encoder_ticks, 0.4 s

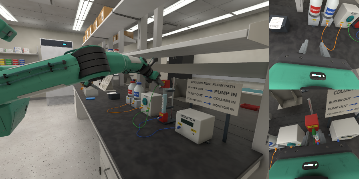R joints 109 23 -106 63 -110 49 52, 906 -170 1187, 81 2 -59, 2 -100 -1, 30. L joints 62 83 -57 124 -126 49 44, 608 398 1093, 84 -12 -53, -15 -99 0, 43. Torso joints 628. Base. Camera 358 -808 1293, 47 86 -18, 88 -48 2
3283,2307,843,2763,792,2611,2638,30,2751,2987,1404,3458,609,2607,2550,43,628,0,0,2048

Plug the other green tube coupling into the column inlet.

3323,2384,830,2950,729,2660,2755,30,2751,2987,1404,3458,610,2607,2550,43,628,0,0,2048
